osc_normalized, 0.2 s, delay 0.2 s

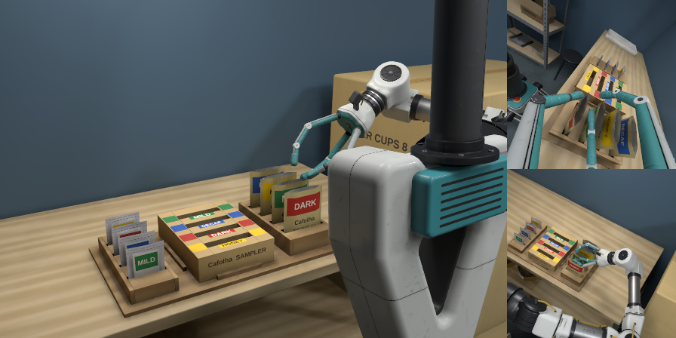R 486 -169 180, 2 81 -58, 100 -2 0, 37, tips 0 -25 200, 21 13 199, -22 13 200. Camera -317 448 538, 81 -49 -33, -52 -85 0

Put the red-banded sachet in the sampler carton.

[-0.002, -0.001, -0.074, 0.000, 0.000, 0.000, 0.55, 0.000, 0.000, 0.000, 0.000, 0.000, 0.000, 0.000, 0.000, 0.000]
